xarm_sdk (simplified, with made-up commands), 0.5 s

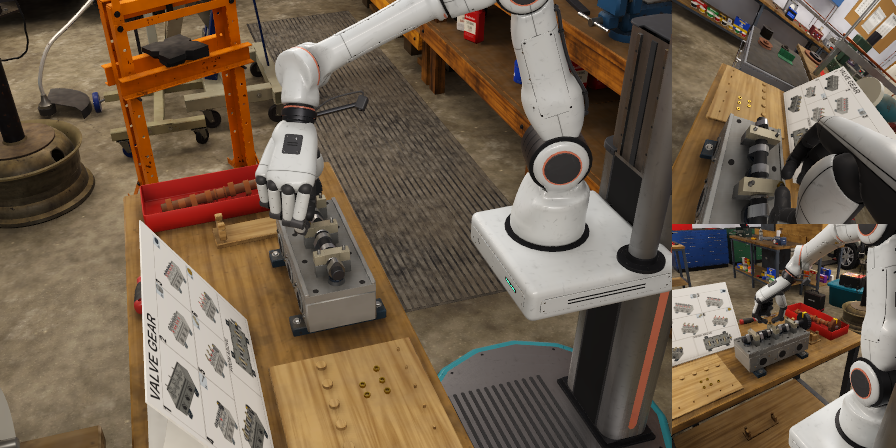R 566 -4 154, 1 -1 -100, 43 90 0, 2, tips 24 49 155, 25 84 157, 9 62 105, -14 57 94, -30 55 85. Base. Camera 758 1172 958, -17 -81 -56, -97 24 -5
arm.set_servo_cartesian([565.7, -4.0, 153.8, -179.7, 1.0, 154.3])
arm.set_gripper_position(14)
arm.move_thumb(24.0, 49.4, 154.7)
arm.move_index(25.3, 84.2, 156.7)
arm.move_middle(9.2, 61.6, 104.7)
arm.move_ring(-14.1, 57.3, 94.1)
arm.move_little(-30.5, 55.3, 84.8)
base.move(0.0, 0.0, 0.0)

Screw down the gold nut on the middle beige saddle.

arm.set_servo_cartesian([566.4, -2.4, 152.3, -180.2, -0.3, 188.5])
arm.move_thumb(23.9, 49.4, 154.7)
arm.move_index(25.2, 83.3, 156.5)
arm.move_middle(9.1, 61.8, 105.0)
arm.move_ring(-14.2, 57.4, 93.3)
arm.move_little(-30.2, 55.4, 84.8)
base.move(0.0, -0.1, 0.0)
